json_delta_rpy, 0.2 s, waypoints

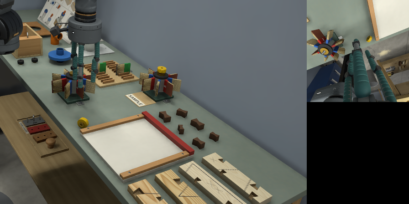R 383 -287 142, 0 0 -100, 35 -94 0, 53. Base. Camera -134 -1292 685, 56 68 -47, 81 -58 12

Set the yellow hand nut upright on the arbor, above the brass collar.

{"arm": {"position": {"x": -6.9, "y": -26.4, "z": -12.0}, "rotation": {"roll": 0.0, "pitch": 0.0, "yaw": -26.0}}, "base": {"forward": 0.1, "left": -0.2, "turn_left": 0.0}}
